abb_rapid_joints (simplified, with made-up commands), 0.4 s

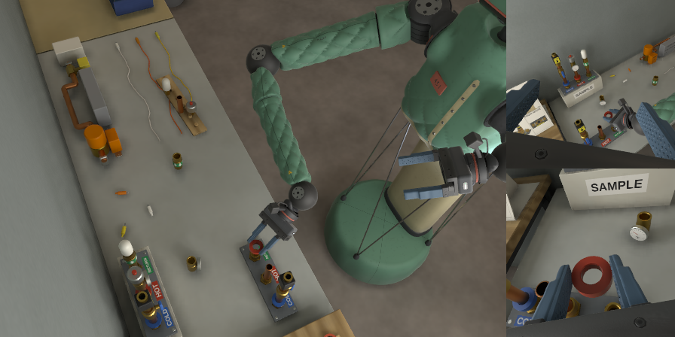R joints 67 25 -91 106 10 -68 -100, 814 106 165, 81 24 -53, 28 -96 0, 42. L joints 4 109 24 144 -108 37 34, 567 260 660, 83 -42 -38, -55 -75 -38, 110. Torso joints 778. Base. Camera 1135 555 1523, -27 -44 -86, -90 43 6
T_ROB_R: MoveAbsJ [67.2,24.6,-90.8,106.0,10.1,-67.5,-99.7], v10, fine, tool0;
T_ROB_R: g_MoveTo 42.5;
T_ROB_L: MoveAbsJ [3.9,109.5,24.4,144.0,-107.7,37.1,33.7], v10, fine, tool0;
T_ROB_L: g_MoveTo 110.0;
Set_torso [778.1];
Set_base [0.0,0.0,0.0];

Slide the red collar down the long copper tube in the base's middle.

T_ROB_R: MoveAbsJ [67.1,19.3,-91.2,103.5,10.1,-67.8,-100.2], v200, fine, tool0;
T_ROB_R: g_MoveTo 32.5;
T_ROB_L: MoveAbsJ [3.8,109.7,24.6,144.0,-107.8,37.1,34.0], v10, fine, tool0;
Set_base [-0.1,0.2,0.0];
